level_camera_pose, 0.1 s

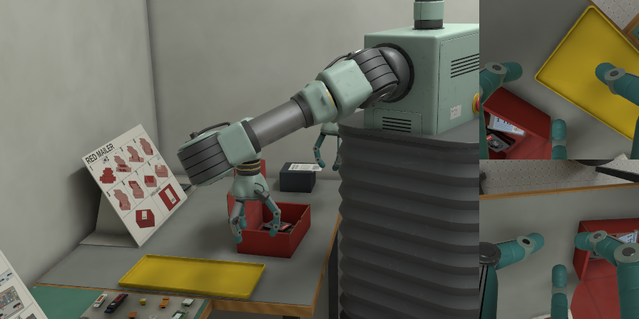R 253 570 1864, -16 97 -18, -71 -24 -67, 38, tips 0 -27 146, 23 13 147, -23 14 146. L -1 604 1458, 0 100 0, -62 0 -78, 86, tips 0 50 146, 44 -25 147, -44 -25 147. Base. Camera 1520, -1 28 96, 100 5 0
R563642716484597482429476433038t500500500i500500500m500500500 L500651614500600500438500422086t500500500i500500500m500500500 B500500500

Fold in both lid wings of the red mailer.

Rt500499500 L500651614500600500438500422085 B500499502
